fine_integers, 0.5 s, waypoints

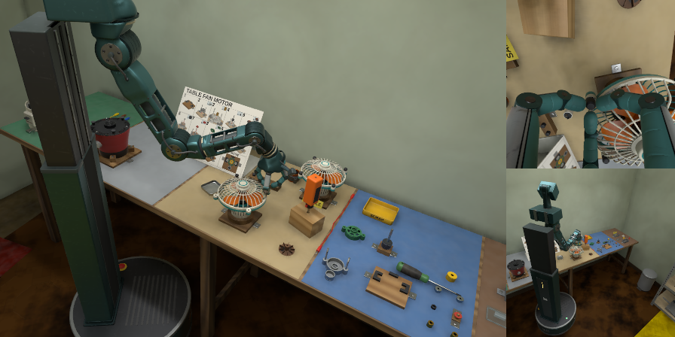R 556 -60 932, 0 0 -100, -98 -18 0, 15, tips 0 -16 136, 14 8 136, -13 8 136. Base. Camera 325 -1122 1747, 13 82 -56, 99 -11 7
55646,-6011,93177,-24089,20135,-32,1543,0,-1612,13590,1445,834,13618,-1320,762,13633,0,0,0

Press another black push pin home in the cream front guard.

55682,-5918,93669,-24091,20133,-32,0,0,-745,13639,714,443,13627,-581,366,13646,15,0,-2
